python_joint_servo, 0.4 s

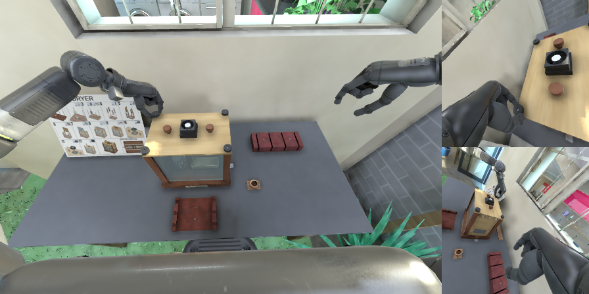R joints 88 91 -68 110 124 -66 -35, 380 -343 401, 13 18 -98, 57 79 22, 25, tips 14 19 124, 15 74 125, 6 43 74, -10 40 66, -21 39 60. L joints 73 56 -66 98 87 -64 -10, 510 222 275, 0 0 -100, -67 75 0, 9, tips 18 -30 124, 15 -66 125, 7 -43 64, -9 -41 57, -21 -40 52. Torso joints 330. Base. Head -2 54. Camera 73 -3 671, 57 -2 -82, -3 -100 0
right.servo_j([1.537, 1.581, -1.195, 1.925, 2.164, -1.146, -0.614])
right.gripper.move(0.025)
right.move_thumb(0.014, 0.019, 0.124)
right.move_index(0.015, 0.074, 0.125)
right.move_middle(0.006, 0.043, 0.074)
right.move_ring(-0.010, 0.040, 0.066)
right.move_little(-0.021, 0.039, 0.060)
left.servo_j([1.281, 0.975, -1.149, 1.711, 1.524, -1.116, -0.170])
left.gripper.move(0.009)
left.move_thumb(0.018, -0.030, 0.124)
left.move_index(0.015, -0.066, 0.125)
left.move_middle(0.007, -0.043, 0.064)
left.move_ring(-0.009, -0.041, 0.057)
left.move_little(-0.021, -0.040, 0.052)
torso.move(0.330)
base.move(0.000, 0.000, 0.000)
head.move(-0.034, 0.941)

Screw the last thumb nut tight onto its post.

right.gripper.move(0.024)
right.move_thumb(0.015, 0.018, 0.124)
right.move_index(0.015, 0.074, 0.126)
right.move_little(-0.022, 0.039, 0.059)
left.servo_j([1.276, 0.907, -1.106, 1.553, 1.734, -1.240, -0.615])
left.gripper.move(0.000)
left.move_thumb(0.015, -0.046, 0.119)
left.move_index(0.018, -0.049, 0.120)
left.move_middle(0.007, -0.045, 0.063)
left.move_ring(-0.010, -0.043, 0.056)
left.move_little(-0.021, -0.041, 0.051)
head.move(-0.035, 0.941)
